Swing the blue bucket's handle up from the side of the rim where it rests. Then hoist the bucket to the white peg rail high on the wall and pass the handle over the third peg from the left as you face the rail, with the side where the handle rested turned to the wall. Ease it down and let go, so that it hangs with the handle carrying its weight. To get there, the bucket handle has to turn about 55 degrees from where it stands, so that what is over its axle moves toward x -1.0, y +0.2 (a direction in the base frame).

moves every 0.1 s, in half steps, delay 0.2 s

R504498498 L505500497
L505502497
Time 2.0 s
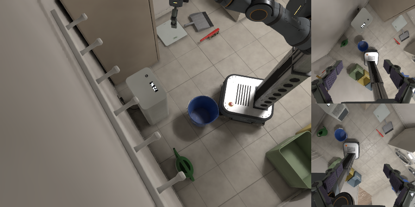C571 R618697524500600500525500597106e700645524 L506698418500600500524500597106e581668400

L502512499500496500500
L496530500497490499500
L488554504496480497500
L482582504494472496500
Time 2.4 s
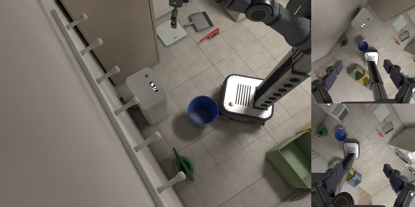C571 R619697524500600500525500597106e700645524 L506699418500600500522500597106e581669400

L478610506493464495500e469586513
L477638507491456495500e468602516
L481662507489448496500e468622516
L490682507488442495500e479640517
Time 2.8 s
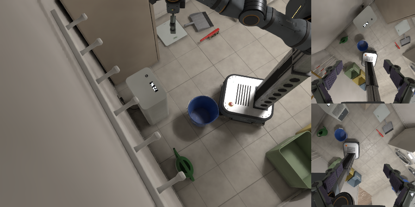C571 R618697524500600500525500597106e700645524 L502714420503600496505504600106e576681402

L503698505487438495500
L514710502485434496500
L531720500483432497500
L547722495483430497500
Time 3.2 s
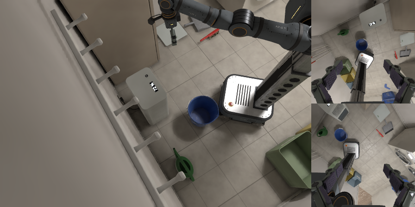C571 R618697524500600500525500597106e700645524 L500744421508599491473511596106e573703404

L563718491484432499500
L574708488484434499500
L586694484482436500500
L592676484482440500500
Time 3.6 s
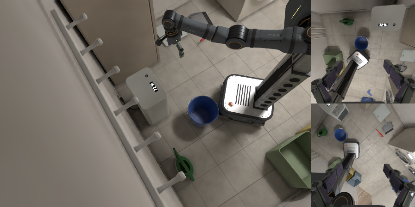C571 R618697524500600500525500597106e700645524 L508778421514598486440520578106e578730405

L593654481485446501500
L590632483487452502500
L581608483489460501500
L568584484489468501500
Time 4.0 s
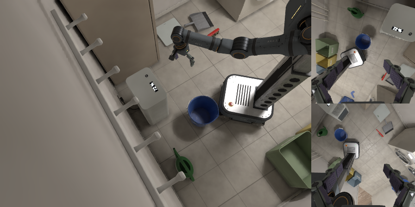C571 R619697524500600500525500597106e700645524 L521804418519597482420525554106e589749404

L552560488491476500500
L534536492496484500500
hold
hold
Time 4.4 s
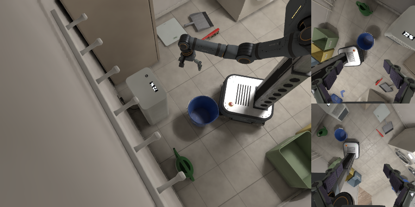C571 R619697524500600500525500597106e700645524 L530816417521596481412527540106e596757403

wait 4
L503498496
L504496496
hold
hold
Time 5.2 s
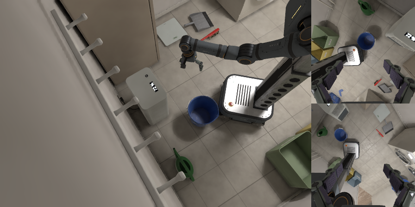C571 R619697524500600500525500597106e700645524 L531817416521596481412527538106e597758403

hold
hold
R501500497
R501504497 L502504499
R503512496e496510497 L502512499e496510502
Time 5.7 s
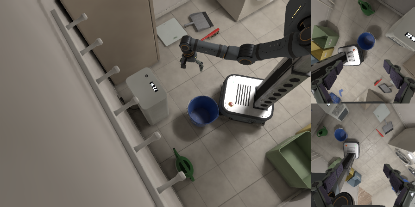C571 R618697524500600500525500597106e700645524 L532816416522596481412527538106e597758403

R503522496e496522497 L502522499e496520502
R504532498e496534497 L502532499e496534502
R502540499e496542497 L501542497e496544502
R502552499e496552500 L501552497e496550502
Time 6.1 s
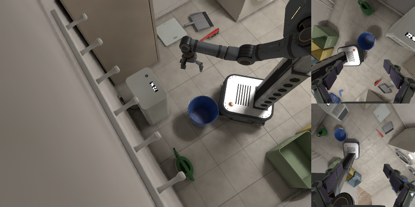C571 R618700524500600500525500597106e700646524 L532819416522596481412527538106e597759403

R504562498e497558504 L503562496e496554500
R503568496e497562508 L503566496e496554502
R503564496e496560506 L504564498e496554502
R503562496e496558504 L502562499e496554502
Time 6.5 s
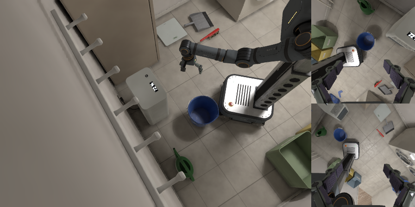C571 R618710524500600500525500597106e700656525 L531829416522596481412528538106e597769403

R504558498e496556502 L502558499e496554502
R504554498e496554497 L502554499e496554502
R504554498e496554497 L502554499e498554501
R502552499e496552496 L502552499e498554501
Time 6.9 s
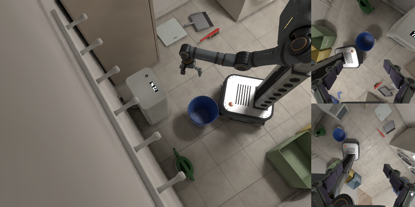C571 R618718524500600500525500597106e700663526 L532837416522596481412528538106e597776403

R501556497e496554497 L503556496e498554501
R501554497e496554497 L501554497e498554501
R503554496e496554497 L501554497e498554501
R504556498e497556499 L502556499e496554502
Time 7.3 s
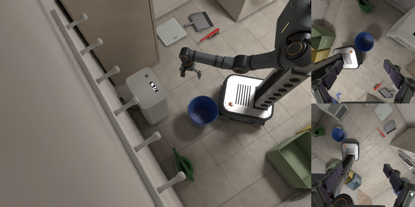C571 R618728524500600500525500597106e700674526 L532847416522596481412527538106e597787403

R504554498e497556499 L502554499e496554502
R504554498e497556499 L504554498e498556501
R502556499e497556499 L502556499e498554501
R501556497e496554497 L501556497e498556501
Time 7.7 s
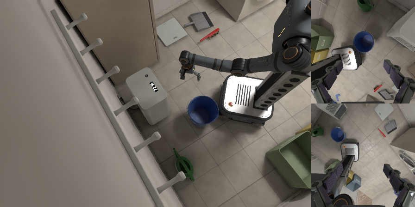C571 R619737524500600500525500597106e700683526 L531856416522596481412527538106e597796403

R501556497e496554497 L501554497e496556502
R503556496e496556497 L501556497e498556501
R504556498e497556499 L502556499e498556501
R504554498e497556499 L504556498e498556501
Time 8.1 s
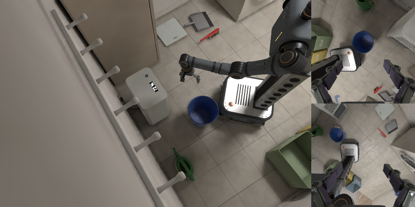C571 R618745524500600500525500597106e700690526 L531864416522596481412527538106e597802403

R504556498e497554499 L502556499e498554501
R502554499e497554499 L502554499e498554501
R501554497e496554497 L502554499e496554502
R501556497e497554499 L502556499e498554501
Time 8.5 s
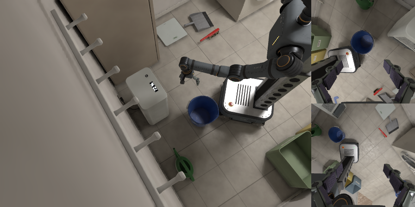C571 R619754524500600500525500597106e700699526 L532873416522596481412527538106e597811403

R501554497e496554497 L502554499e498554501
R504556498e497556499 L501556497e498554501
R504554498e497556499 L501554497e498556501
R504554498e497556499 L501554497e498556501
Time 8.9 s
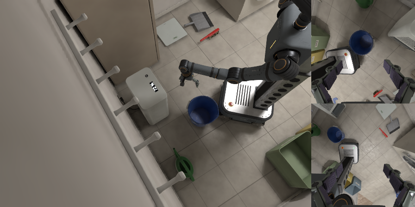C571 R618763524500600500525500597106e700708526 L532882416522596481412527538106e597820403

R502554499e496554497 L502552499e498556501
R501550497e496552493 L502550499e498556501
R501542497e496546487 L502542499e498556501
R501532497e496536488 L502532499e498544501
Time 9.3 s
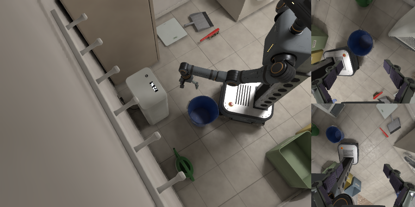C571 R619772524500600500525500597106e700719525 L532891416521596481412527538106e597831403

R503520496e496524493 L502520499e498528501
hold
R504504498
hold
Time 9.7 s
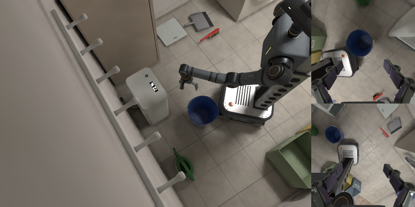C571 R618776524500600500525500597106e700724524 L532895416521596481412527538106e597837403

hold
L501500497
R502502499 L501502497
R502508499e497508499 L501508497e498508501
R502518499e497516499 L502518499e498516501
R501528497e496528497 L502528499e498528501
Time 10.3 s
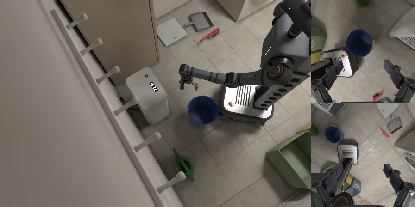C571 R619777524500600500525500597106e700724524 L532896416521596481412527538106e597837403

R501538497e496538497 L502538499e498538501
R501548497e497546499 L502548499e498546501
R502558499e497554504 L502558499e498552501
R502566499e498562510 L502566499e496554502
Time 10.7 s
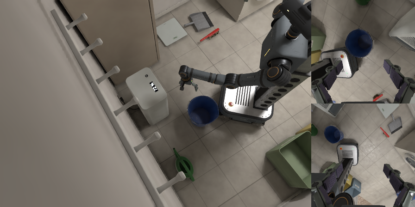C571 R618783524500600500525500597106e700730524 L532901416521596481412527538106e597843403

R502566499e497562508 L502566499e496554502
R504562498e497560504 L501560497e498554501
R504556498e497556499 L501556497e498556501
R503554496e499556498 L501554497e498556501
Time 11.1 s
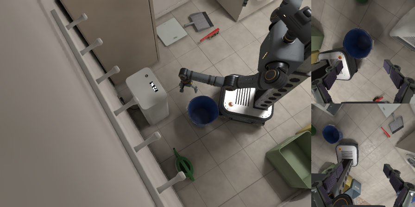C571 R618793524500600500525500597106e700739526 L532912416522596481412528538106e597852403

R503556496e497556499 L502556499e498556501
R501554497e496554497 L502554499e498556501
R502556499e497556499 L502556499e498554501
R502554499e497554499 L502554499e498554501
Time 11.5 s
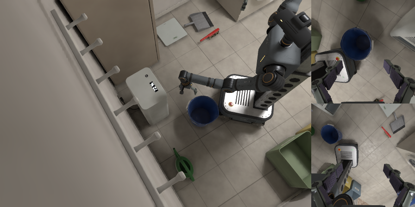C571 R619802524500600500525500597106e700748526 L532921416522596481412527538106e597861403

R502554499e497554499 L502554499e498554501
R502552499e496554497 L502552499e498554501
R502556499e497556499 L500556500e498554501
R502556499e496556497 L500556500e498556501
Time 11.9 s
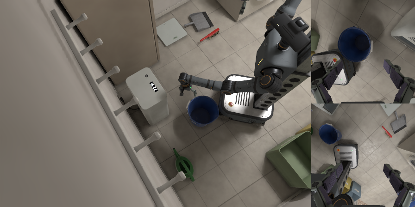C571 R619811524500600500525500597106e700757526 L532929416522596481412527538106e597869403

R501558497e497558499 L500558500e498556501
R501556497e497556499 L502556499e498556501
R501554497e497554499 L502556499e498554501
R504552498e497554499 L501554497e498554501
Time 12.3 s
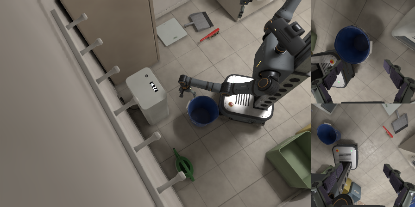C571 R618820524500600500525500597106e700766526 L532938416522596481412527538106e597878403

R502554499e498556501 L501556497e498554501
R502554499e497556499 L501554497e498554501
R502556499e497556499 L502554499e498554501
R502556499e497556499 L502554499e498556501
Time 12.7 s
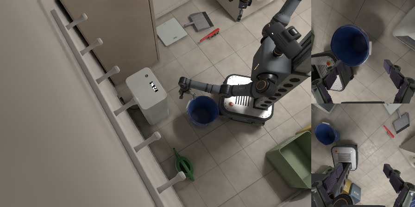C571 R619827524500600500525500597106e700772526 L532946416522596481412527538106e597885403

R502556499e497556499 L502556499e498556501
R502554499e498556496 L502554499e498556501
R501554497e498556496 L500556500e498556501
R501554497e498556496 L500556500e498556501
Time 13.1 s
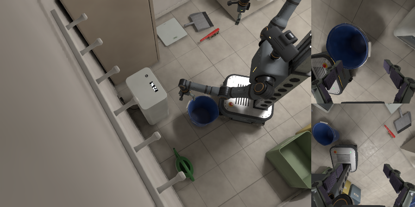C571 R619836524500600500525500597106e700781526 L532955416522596481412527538106e597894403

R501556497e497556499 L500556500e498556501
R502556499e497556499 L502554499e498556501
R502556499e498556501 L502556499e498556501
R502554499e499554498 L502554499e498556501
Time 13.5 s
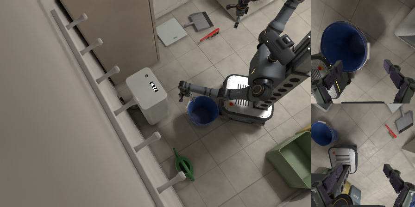C571 R618846524500600500525500597106e700792525 L532965416522596481412527538106e597905403

R502548499e498552492 L502548499e498556501
R502538499e498544487 L500538500e498552501
R502526499e498534487 L500526500e498540501
R501516497 L500516500
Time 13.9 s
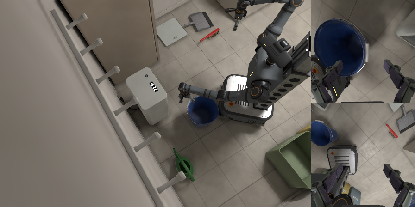C571 R619854524500600500525500597106e700801525 L532973416522596481412527538106e597914403

hold
hold
hold
R502500499
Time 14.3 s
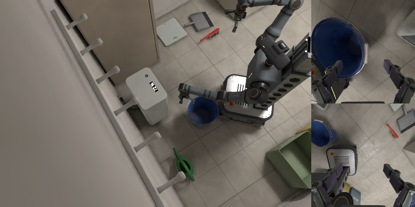C571 R618856524500600500525500597106e700803524 L532975416521596481412527538106e597917403

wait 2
L500526487496502497474
L499556476495502494460
L501580466495502494460
L504590462498502496460
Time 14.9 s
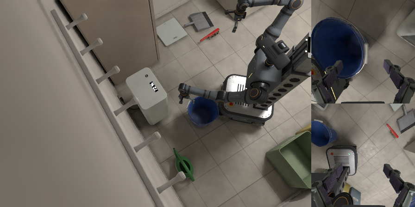C571 R619856524500600500525500597106e700803524 L531977416522596480412528539105e596916402

L509586464500502500460
L514580471501500502472
L516570479
L516562483501500502500
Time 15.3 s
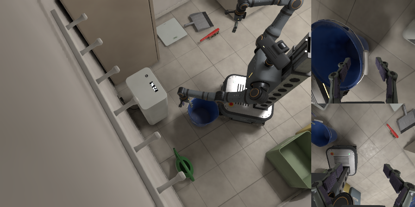C571 R618856524500600500525500597106e700803524 L532989411525594478413532539066e593914401

L516548488
L513530491
L513510494
L511494495
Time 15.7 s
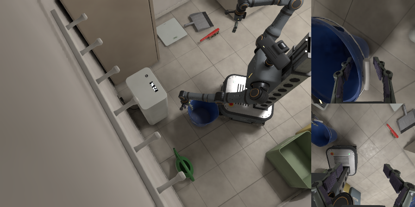C571 R619856524500600500525500597106e700803524 L535999407524595478413531539050e593914399

L507476496
L505460497
L504448498
L504440498
